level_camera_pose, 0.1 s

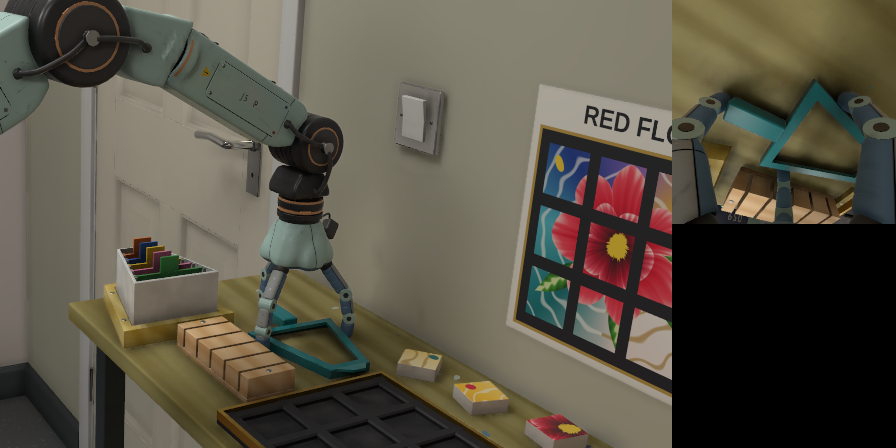R -21 480 1179, 0 100 0, 55 0 -84, 130, tips 0 -72 147, 64 37 147, -63 36 147. Camera 494, 2 27 96, 100 -8 0
R495620545500600500555500416130t500500500i500500500m500500500

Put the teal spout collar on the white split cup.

R495620545500600500555500416124i497499500m504498500
